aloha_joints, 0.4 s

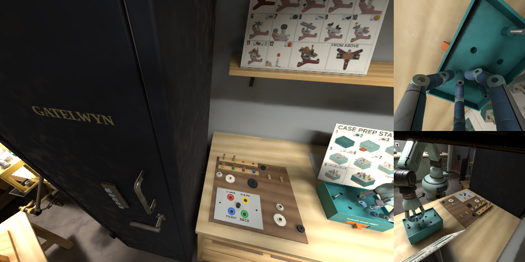R joints 43 43 81 6 51 -44, 431 -407 950, 3 -1 -100, 100 -5 3, 22, tips 0 -19 146, 17 10 147, -16 10 146. Torso joints 305. Base. Camera 53 227 1567, 74 15 -65, 20 -98 0
[0.755, 0.746, 1.408, 0.110, 0.888, -0.770, 0.16, 0.000, -0.019, 0.146, 0.017, 0.010, 0.147, -0.016, 0.010, 0.146, 0.305, 0.000, 0.000, 0.000]

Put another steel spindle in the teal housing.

[0.729, 0.683, 1.428, 0.102, 0.929, -0.736, 0.16, 0.000, -0.019, 0.147, 0.016, 0.010, 0.147, -0.017, 0.010, 0.146, 0.305, 0.000, 0.000, 0.000]
